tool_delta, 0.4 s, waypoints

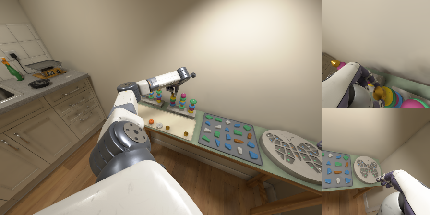R 365 186 138, 0 100 0, 89 0 46, 96, tips 15 -12 123, 21 106 124, 4 106 125, -13 107 122, -28 104 102. L 93 451 702, 0 100 0, 45 0 -90, 13, tips 13 -27 124, 18 -65 125, 6 -45 70, -10 -42 62, -22 -40 57. Base. Head 63 40. Camera 610, 0 64 77, 100 0 0

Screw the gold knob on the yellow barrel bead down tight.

R500500500 L500500500500500500487t496481496i505518495m500500500l500500500 B500500500 E500500
